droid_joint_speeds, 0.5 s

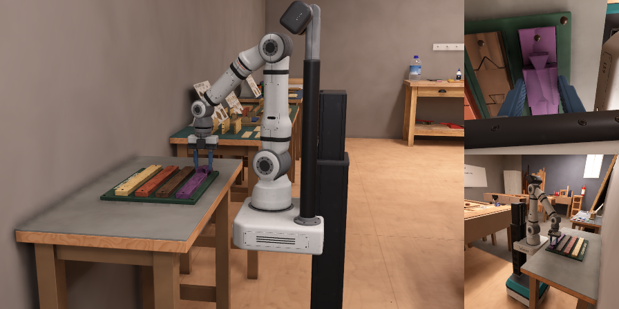R joints 18 -7 140 1 47 71, 332 -87 51, 0 1 -100, -100 -1 0, 43. Torso joints 388. Base. Camera -129 1768 505, 18 -96 -21, -98 -18 0

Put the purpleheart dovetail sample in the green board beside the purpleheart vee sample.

[0.00, 0.04, 0.03, 0.00, -0.08, 0.00, 0.69, 0.000, 0.000, 0.000, 0.000]
